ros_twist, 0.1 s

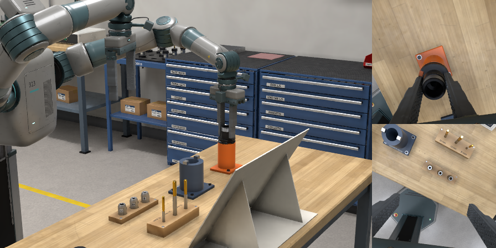R 496 -163 374, 0 0 -100, 0 -100 0, 128. L 719 254 137, 0 0 -100, 87 -50 0, 40. Camera 1177 -1826 792, -27 92 -28, 96 28 -1

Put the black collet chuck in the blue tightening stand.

right_twist: {linear: {x: 0.000, y: 0.000, z: 0.000}, angular: {x: 0.00, y: 0.00, z: 0.00}}
right_gripper: {position: 0.128}
left_twist: {linear: {x: 0.002, y: 0.000, z: 0.074}, angular: {x: 0.00, y: 0.00, z: 0.00}}
left_gripper: {position: 0.030}
